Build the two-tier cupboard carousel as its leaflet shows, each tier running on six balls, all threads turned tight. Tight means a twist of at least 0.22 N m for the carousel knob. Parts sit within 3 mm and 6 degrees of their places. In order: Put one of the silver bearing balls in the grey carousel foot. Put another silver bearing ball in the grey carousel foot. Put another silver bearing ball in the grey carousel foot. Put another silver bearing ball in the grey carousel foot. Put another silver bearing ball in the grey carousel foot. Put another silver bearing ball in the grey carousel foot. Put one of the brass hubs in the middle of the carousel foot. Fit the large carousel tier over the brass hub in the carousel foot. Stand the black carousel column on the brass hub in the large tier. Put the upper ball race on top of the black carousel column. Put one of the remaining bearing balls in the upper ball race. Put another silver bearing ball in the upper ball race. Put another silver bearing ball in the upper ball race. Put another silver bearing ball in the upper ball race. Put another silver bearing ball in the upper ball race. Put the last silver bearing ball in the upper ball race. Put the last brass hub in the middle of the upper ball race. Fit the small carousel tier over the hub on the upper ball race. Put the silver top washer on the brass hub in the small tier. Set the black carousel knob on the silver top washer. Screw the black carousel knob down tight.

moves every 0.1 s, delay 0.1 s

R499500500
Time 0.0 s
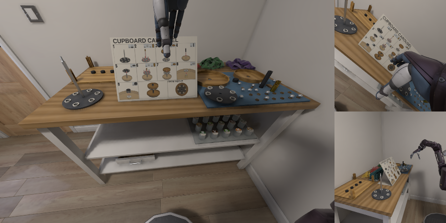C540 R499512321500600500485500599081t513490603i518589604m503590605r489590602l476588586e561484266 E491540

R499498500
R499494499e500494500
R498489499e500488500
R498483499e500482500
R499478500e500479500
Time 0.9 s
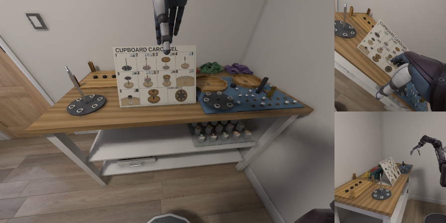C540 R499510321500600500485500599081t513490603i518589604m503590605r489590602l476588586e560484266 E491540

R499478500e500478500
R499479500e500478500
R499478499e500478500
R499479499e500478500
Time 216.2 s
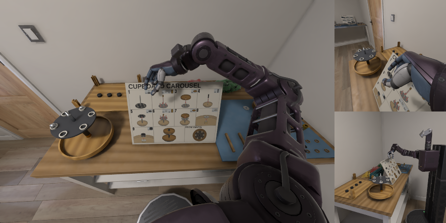C547 R489557330451578460436499576015t512520604i513558605m505537562r491534555l482532550e584552312 E474547

R559513490496511500500
R559514491496512499500
R559514492495513498500e531485433
R558514493495514497500e523487435
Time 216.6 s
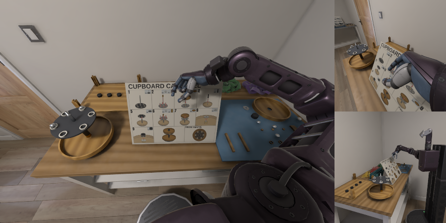C547 R512562326444575464448502586015t512520604i513558605m505537562r491534555l482532550e604548287 E474547

R558515495495514496500e516491440
R557515497495515495500
R557515498495516494500
R557515499495516493500
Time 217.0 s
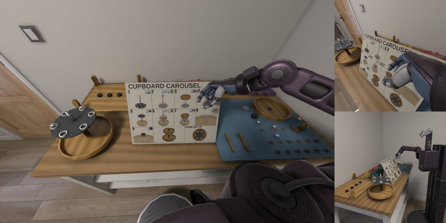C547 R536568325441575471467510594015t512520604i513558605m505537562r491534555l482532550e611543263 E474547

R557515500495517492500
R557515502495517491500
R556516502496517490500
R555516503496517489500
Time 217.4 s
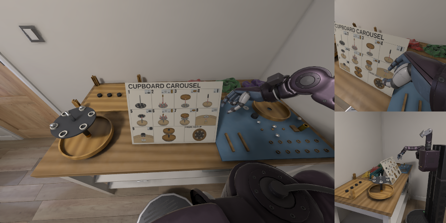C547 R563575325443580480494519598015t512520604i513558605m505537562r491534555l482532550e611539246 E474547

R554516503496518488500e497491487
R552517503496518488500
R550518503497518488500
R549518504497517488500
